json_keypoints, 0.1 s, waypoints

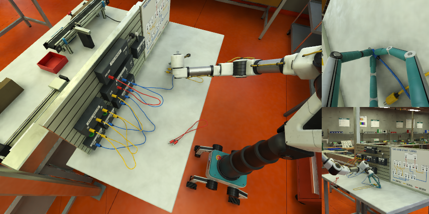R 638 -527 14, 14 -70 -70, -14 68 -72, 8, tips 0 -13 199, 9 -1 196, -9 -2 196. Base. Camera 484 374 899, 14 -47 -87, -95 -31 2
{"arm": {"points": [621.3, -442.1, 97.6, 640.5, -536.1, 24.2, 636.5, -517.1, 4.1], "thumb": [0.0, -13.2, 199.3], "index": [8.9, -1.1, 195.9], "middle": [-8.7, -1.7, 196.1]}, "base": [0.0, 0.0, 0.000]}

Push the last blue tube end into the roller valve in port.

{"arm": {"points": [609.2, -420.9, 173.0, 641.8, -512.5, 100.9, 634.6, -492.3, 78.7], "thumb": [0.0, -10.9, 198.7], "index": [-11.1, -5.1, 187.8], "middle": [11.3, -5.6, 187.8]}, "base": [0.0, 0.1, 0.000]}
